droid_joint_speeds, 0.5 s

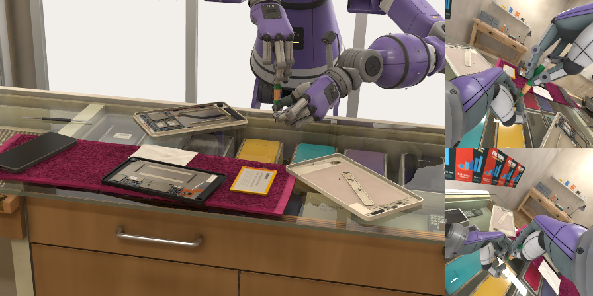R joints 123 17 -84 75 66 -64 43, 657 37 132, 10 7 -99, 93 34 12, 2, tips 16 37 125, 23 51 124, 7 58 126, -10 42 58. L joints 89 39 -67 89 57 -25 85, 661 25 54, 16 -88 -45, -98 -18 0, 13, tips 18 -28 106, 17 -67 108, 6 -44 73, -10 -40 66. Torso joints 420. Camera 1964 187 538, -90 -18 -39, -20 98 2

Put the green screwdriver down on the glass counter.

[0.00, 0.00, 0.00, 0.00, 0.00, 0.00, 0.00, 1.00, 0.000, -0.001, 0.001, -0.001, 0.000, -0.002, 0.000, 0.000, -0.002, 0.000, -0.001, 0.002, 0.09, 0.03, 0.06, 0.09, 0.05, -0.15, 0.03, 0.87, 0.000, 0.000, 0.000, 0.000, 0.000, 0.000, 0.000, 0.000, 0.000, 0.000, 0.000, 0.000, 0.000]
